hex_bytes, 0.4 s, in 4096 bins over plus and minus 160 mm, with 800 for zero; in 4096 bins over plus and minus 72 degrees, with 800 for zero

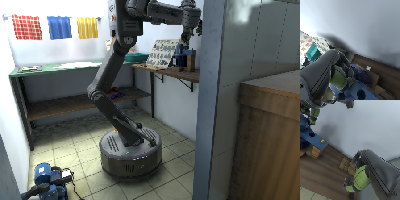R 323 -9 1332, 0 100 0, 87 0 50, 23, tips 17 21 106, 17 73 107, 6 44 74, -10 40 66, -21 39 60. L 320 61 1619, 0 100 0, -8 0 -100, 1, tips 19 -35 105, 18 -59 107, 7 -44 70, -10 -40 62, -21 -39 56. Base. Camera 1027, -1 32 95, 100 3 0

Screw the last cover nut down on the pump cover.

800800800800800800C108008008008008008008008008008008008008008008008067EE7FF8007F9C7FFFF7FE7F17FA8028117FA8017FF7DD8017FA7DB7FC7FD7E4800800800
